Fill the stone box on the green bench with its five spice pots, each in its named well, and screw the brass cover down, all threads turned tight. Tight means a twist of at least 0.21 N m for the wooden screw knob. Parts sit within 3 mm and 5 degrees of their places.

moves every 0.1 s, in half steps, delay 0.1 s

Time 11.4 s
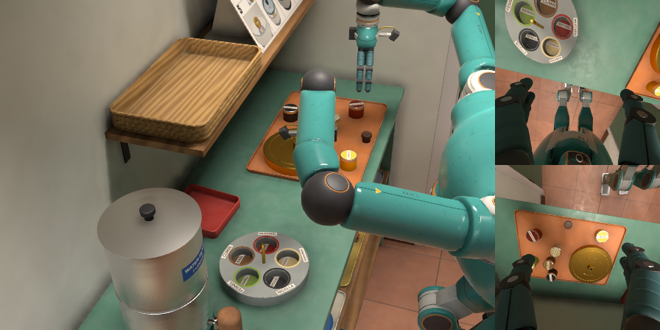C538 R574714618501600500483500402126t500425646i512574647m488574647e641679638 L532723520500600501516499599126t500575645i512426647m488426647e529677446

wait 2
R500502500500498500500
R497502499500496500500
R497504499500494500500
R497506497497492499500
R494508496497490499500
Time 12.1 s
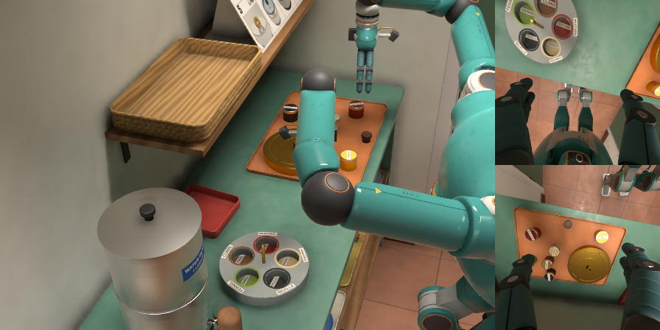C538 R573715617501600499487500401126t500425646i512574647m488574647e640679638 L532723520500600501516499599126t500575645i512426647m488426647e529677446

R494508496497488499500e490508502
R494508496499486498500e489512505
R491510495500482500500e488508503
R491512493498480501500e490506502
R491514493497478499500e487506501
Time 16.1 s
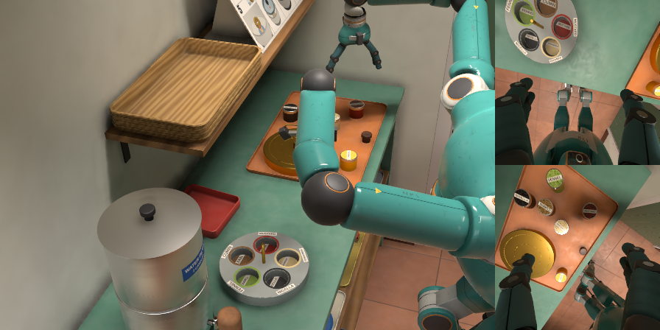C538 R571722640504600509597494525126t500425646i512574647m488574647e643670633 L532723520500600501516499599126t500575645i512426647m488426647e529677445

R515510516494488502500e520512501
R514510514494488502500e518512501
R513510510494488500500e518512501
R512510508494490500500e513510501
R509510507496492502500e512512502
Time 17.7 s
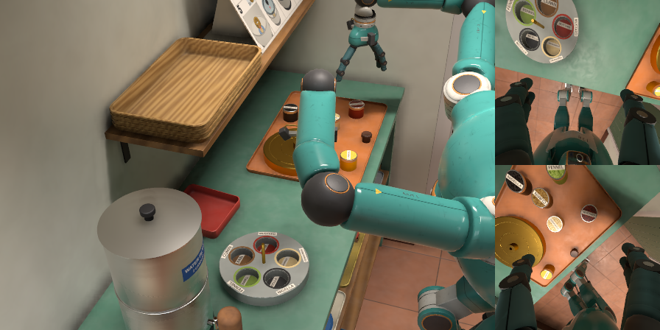C538 R577729647500600500591500542126t500428646i512571647m488571647e651675633 L532723517500600501514499599126t500575645i512426647m488426647e529677441

R502532532t500510499i500490499m500490499 L502496400500470500500
R502534532t500507499i500490499m500490499 L503496384500458500500
R502536532t500506500i500489500m500489500 L502496378500450500500e544492379
R502538532500498500500t500506500i500495500m500495500 L502496376499444498500e555494380
R502538532t500506500i500494500m500494500 L502494376499442498500e565498385
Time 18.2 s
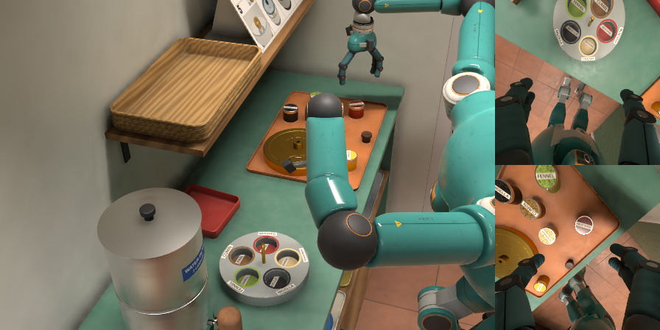C538 R578739656500600500591500542092t500443646i512552647m488552647e649675634 L532722484500600501471499596126t500575645i512426647m488426647e538676409

R502538527t500508500i500495500m500495500 L500496379499442498500e574502394
R503540524t500500501i500496500m500496500 L500498379497442499500e583502401
R502542521t500511501i500488500m500488500 L500498379497446499500e590504409
R500542515t500502500i500499500m500499500 L499496380500450500500
R499534509t500502499 L498498389500458500500
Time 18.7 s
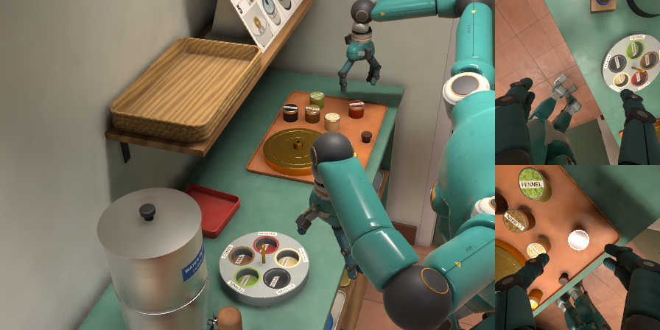C538 R579749662500600500590500543075t500452646i512544647m488544647e646676635 L532721453500600501430499571126t500575645i512426647m488426647e562677382

R500524504 L499500403498470501500
R501512502 L499500429498482501500
L498498453497490499500
L497500477
hold
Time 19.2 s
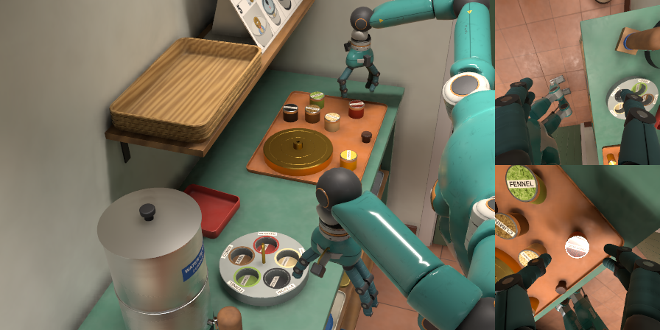C538 R579754663500600500590500543079t500451645i512547646m488547646e646676635 L531721433500600500416500555126t500575645i512426647m488426647e576678374

L500500500500500500500
R500500500
hold
hold
R499516498t500508500i500491500m500491500
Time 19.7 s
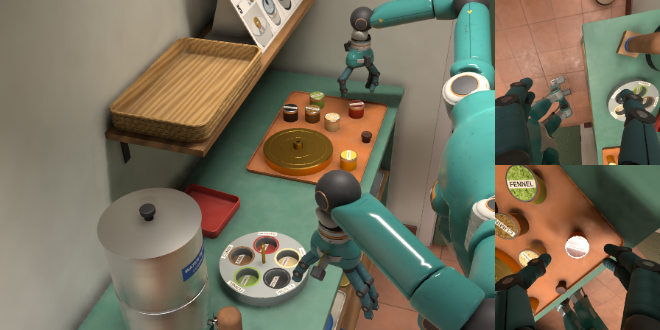C538 R579754663500600500590500543079t500451645i512547646m488547646e646676635 L531721433500600500416500555126t500575645i512426647m488426647e576678374

R501534497t500512500i500488500m500488500
R501546497t500511500i500488500m500488500
R499548498t500511500i500488500m500488500e490512506
R499540498i500494500m500494500
R500526500
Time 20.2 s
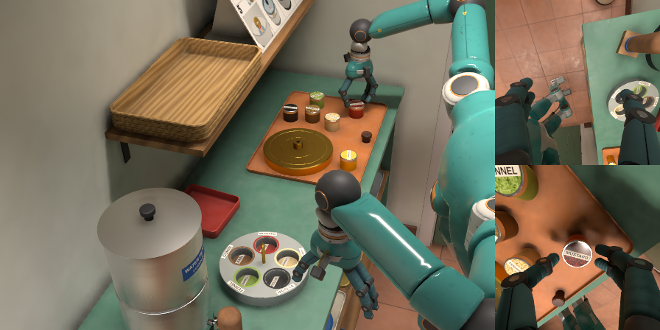C538 R579765662500600500590500543047t500467646i512531647m488531647e643678636 L531721433500600500416500555126t500575645i512426647m488426647e576678374

R502514499t500503500i500497500m500497500
Rt500503500
Rt500509498i500493499m500493499
Rt500514496i500490497m500489497
Rt500515495i500489497m500488497
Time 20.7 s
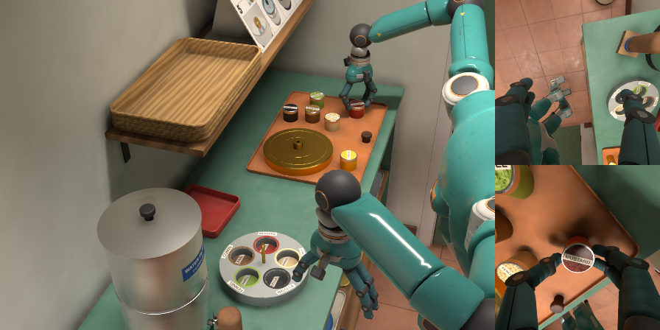C538 R579766662500600500590500543042t500470645i512529646m488529646e643678636 L531721433500600500416500555126t500575645i512426647m488426647e576678374

Rt500516496i500488497m500487497
hold
Rt500515496
R498496501
R498482496
R495462487
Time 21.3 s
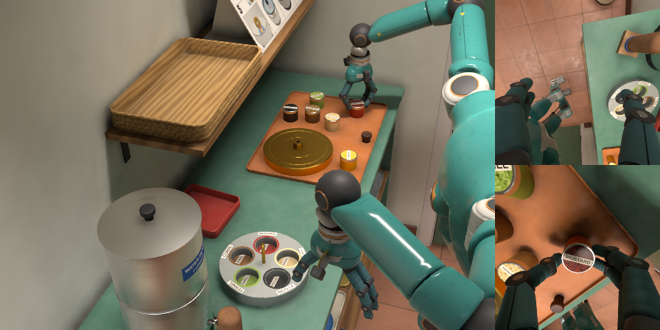C538 R579764662500600500590500543042t500470645i512529646m488529646e643678636 L531721433500600500416500555126t500575645i512426647m488426647e576678374

R489442468500496500500
R481428447500492500500
R470430426500486500500 L500500500
R460442408500480500500
R453458400499474498500
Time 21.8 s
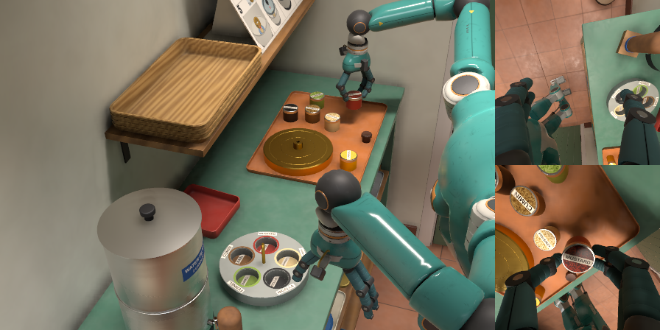C538 R570747643500600500584500554042t500470645i512529646m488529646e645676635 L531721433500600500416500555126t500575645i512426647m488426647e576678374

R450470397499472498500e456514514
R449480396500470500500e446520516
R448484394500468500500
R447488392500464500500
R448492394498462501500
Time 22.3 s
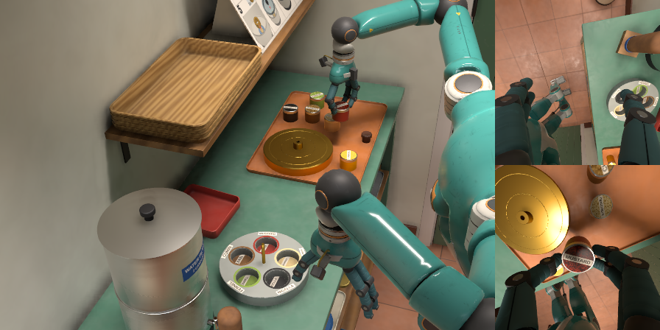C538 R555742614500600501563499578042t500470645i512529646m488529646e628680639 L531721433500600500416500555126t500575645i512426647m488426647e575678374

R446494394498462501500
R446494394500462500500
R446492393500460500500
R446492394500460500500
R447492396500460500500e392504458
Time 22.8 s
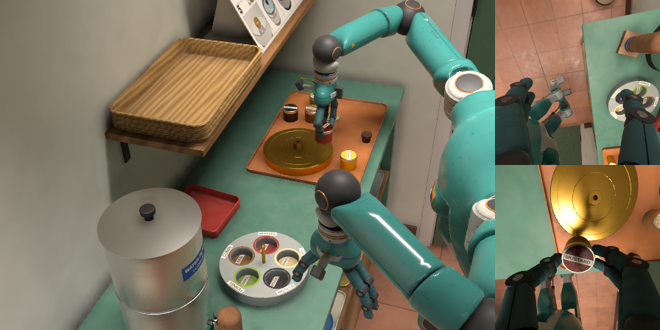C538 R540740584500600500530499595042t500470645i512529646m488529646e598684635 L531721433500600500416500555126t500575645i512426647m488426647e575678374

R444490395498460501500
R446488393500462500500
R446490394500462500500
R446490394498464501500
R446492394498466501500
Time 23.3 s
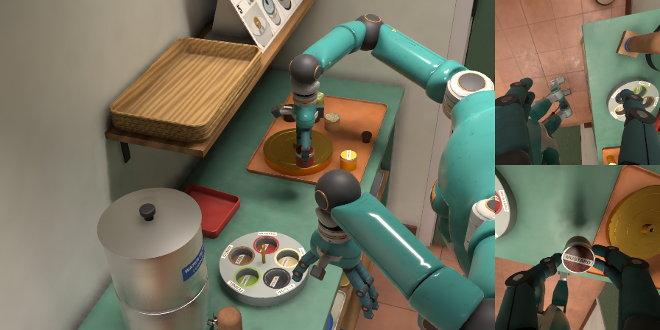C538 R526738558501600500498500600042t500470645i512529646m488529646e570686617 L531721433500600500416500555126t500575645i512426647m488426647e575678374

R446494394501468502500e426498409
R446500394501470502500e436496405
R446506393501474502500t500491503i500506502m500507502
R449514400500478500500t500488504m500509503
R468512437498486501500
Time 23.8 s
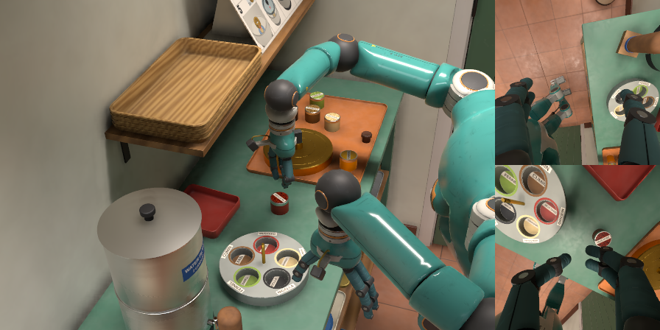C538 R509739527501600501470500595034t500474645i512525646m488525646e552687590 L531721433500600500416500555126t500575645i512426647m488426647e576678374

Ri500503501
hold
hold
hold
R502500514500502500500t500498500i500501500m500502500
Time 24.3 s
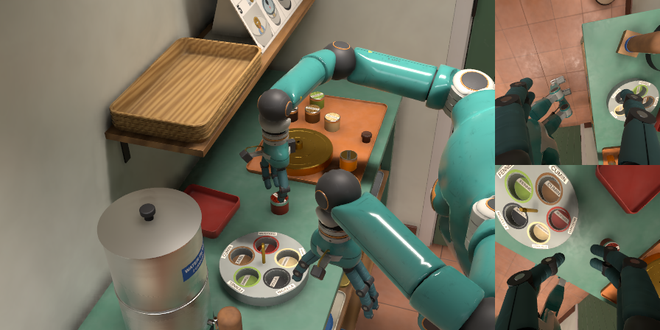C538 R509739527500600500469500595038t500472645i512527647m488527647e551687588 L531721433500600500416500555126t500575645i512426647m488426647e576678374

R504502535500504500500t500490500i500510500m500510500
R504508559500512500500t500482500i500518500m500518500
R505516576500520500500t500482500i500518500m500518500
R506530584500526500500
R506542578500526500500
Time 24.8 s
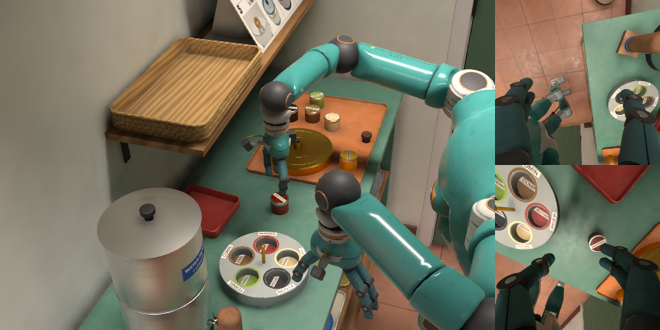C538 R510743543500600500483500598075t500453645i512545647m488545647e557689601 L531721433500600500416500555126t500575645i512426647m488426647e576678374

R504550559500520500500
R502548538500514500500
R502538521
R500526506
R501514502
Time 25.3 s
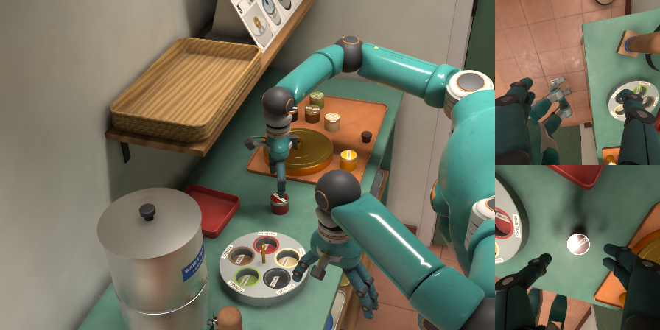C538 R512755553500600500494500600079t500452645i512547647m488547647e561695609 L531721433500600500416500555126t500575645i512426647m488426647e576678374

hold
R500500500
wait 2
R497516499t500509500i500492500m500492500
R497534499t500513500i500488500m500488500
R500550500i500488500m500488500
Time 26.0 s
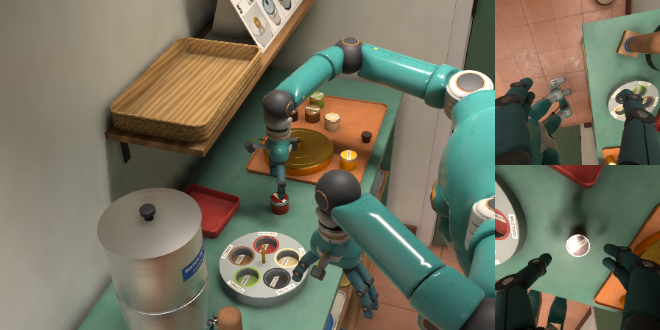C538 R511759553500600500494500600066t500459645i512541647m488541647e561697609 L531721433500600500416500555126t500575645i512426647m488426647e576678374

R500552500500502500500t500511500i500488500m500488500
R500542500t500501500i500499500m500498500
R500528500t500507499i500495499m500495499e500506500
R500514500t500505500i500495500m500495500
hold
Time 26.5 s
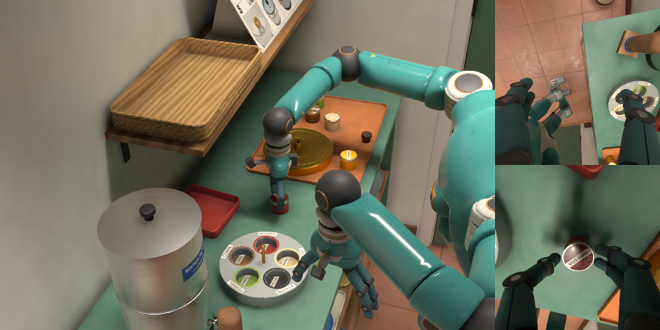C538 R511768553500600500495500600045t500469645i512531646m488531647e560701609 L531721433500600500416500555126t500575645i512426647m488426647e576678374

Rt500501500i500499500m500498500
Rt500507498i500496498m500494498
Rt500513496i500491497m500490497
Rt500515496i500489498m500489497
Rt500516496i500489498m500488497
hold
R498498501t500515496
R498484496
R499466492500498500500
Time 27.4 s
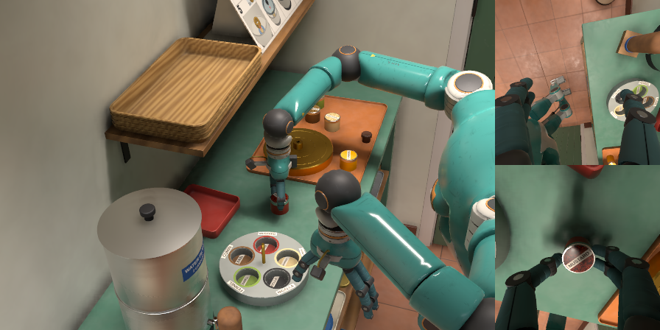C538 R511767553500600500495500600042t500471645i512529646m488530646e560700608 L531721433500600500416500555126t500575645i512426647m488426647e576678374

R495444478500494500500
R490430461500488500500
R486426439500484500500
R484432422500480500500
R481446411502478499500
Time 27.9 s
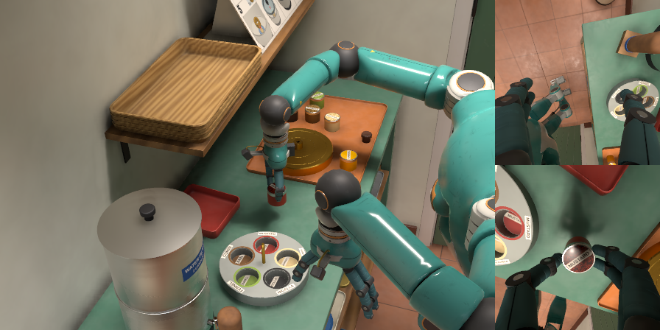C538 R508751542500600500485500599042t500471645i512529646m488530646e555693598 L531721433500600500416500555126t500575645i512426647m488426647e576678374

R478462403502478499500
R477486401500480500500
R478510409498482501500
R483530431500488500500
R487538453500494500500
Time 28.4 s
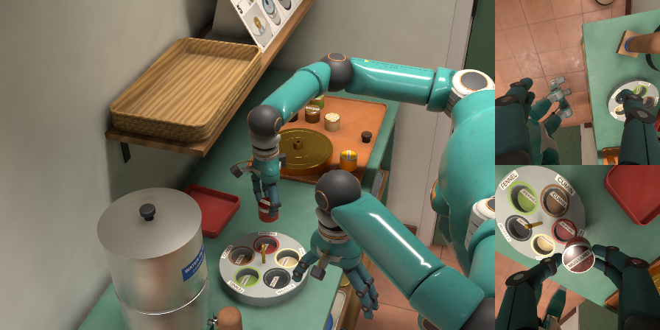C538 R502747517501600500466500594042t500471645i512529646m488530646e547692574 L531721433500600500416500555126t500575645i512426647m488426647e576678374

R495536476
R498526490
R499514498
hold
hold
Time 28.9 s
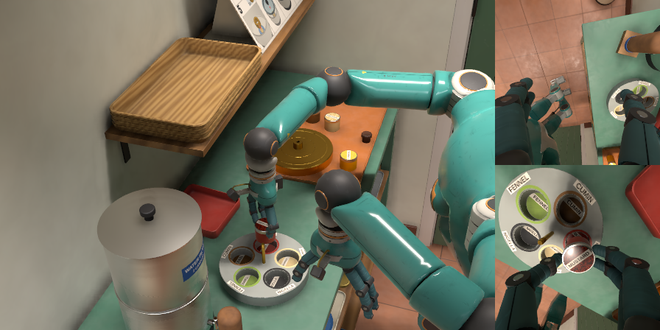C538 R501754512501600500465500594042t500471645i512529646m488530646e546696571 L531721433500600500416500555126t500575645i512426647m488426647e576678374

R500500500
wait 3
R501506497501500502500
R503516497500500504500
R501526497
R500530500
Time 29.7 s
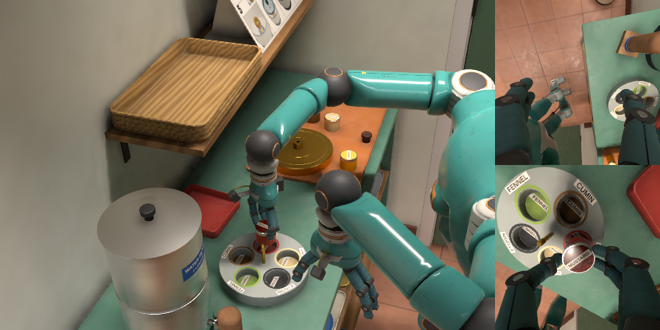C538 R501757511498600500465499594042t500471645i512529646m488530646e546697572 L531721433500600500416500555126t500575645i512426647m488426647e576678374

R500534500
R500534500
R500528500
R500520500
R500510500
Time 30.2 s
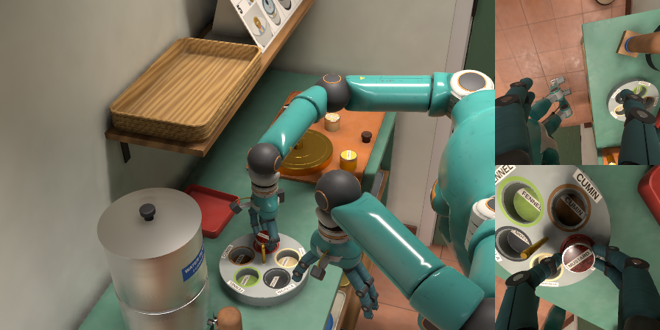C538 R501765512499600500465499594042t500471645i512529646m488530646e546702572 L531721433500600500416500555126t500575645i512426647m488426647e576678374

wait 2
Rt500508498i500494499m500494499
R500498500t500499500i500499500m500499500
Rt500498500i500501500m500501500
R500494500t500498500i500503500m500503500
R502478506t500497500i500504500m500504500
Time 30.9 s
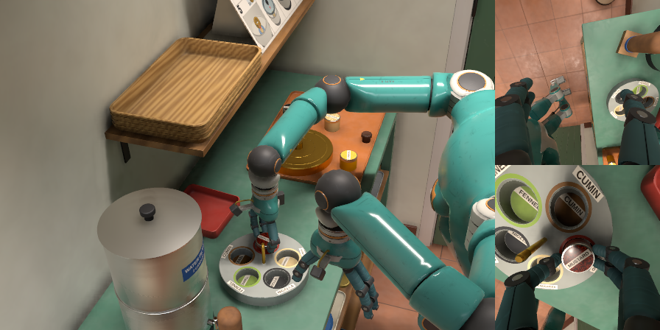C538 R501765512499600500465499594046t500468645i512531646m488531646e546702572 L531721433500600500416500555126t500575645i512426647m488426647e576678374

R506460515t500492500i500508500m500508500
R512444540500504500500t500484500i500515500m500515500
R521434567500510500500e518454570
R529438592499518503500i500509500e526456591
R534452605499522503500
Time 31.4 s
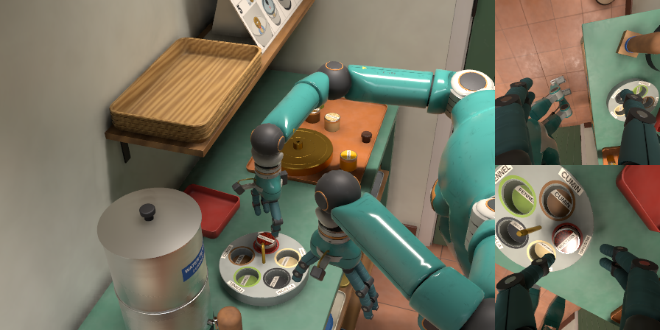C538 R506750525497600500472499596076t500453645i512546647m488546647e550692587 L531721433500600500416500555126t500575645i512426647m488426647e576678374

R535464613499526503500
R537472617499528503500i500501500
R537484619501532502500
R536490619501534502500
R535492618499536503500
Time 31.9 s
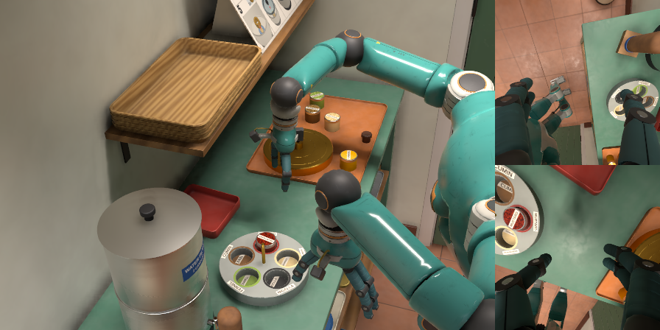C538 R516743558494600501500499600079t500452645i512547647m488547646e567689615 L531721433500600500416500555126t500575645i512426647m488426647e576678374

R537494617500538504500e585488578
R537494619502538504500e590480567
R537492617502538504500
R537492617502538504500
R536490615502538504500
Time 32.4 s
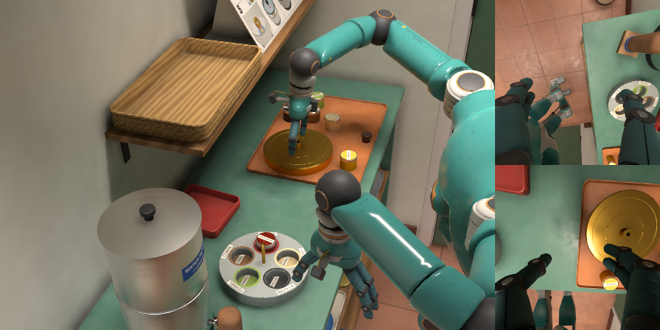C538 R526741587490599504533500594079t500452645i512547647m488547646e593685633 L531721433500600500416500555126t500575645i512426647m488426647e576678374

R536492615502536504500
R535492618502536504500
R535492618502534504500
R535496618503530503500
R536504619503528503500
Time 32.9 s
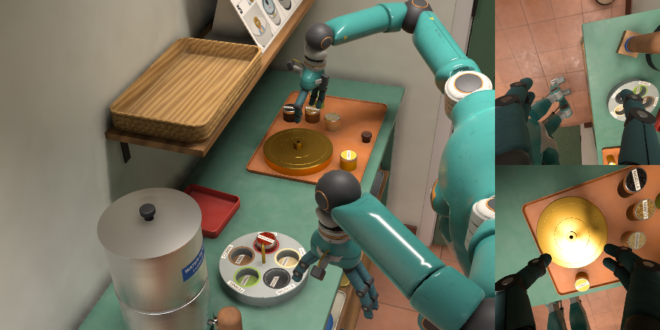C538 R537739619488599509562500578079t500452645i512547647m488547646e616682639 L531721433500600500416500555126t500575645i512426647m488426647e576678374

R532510616503524501500
R529524613503520501500
R523538605503516501500
R517548584503510501500
R510552561
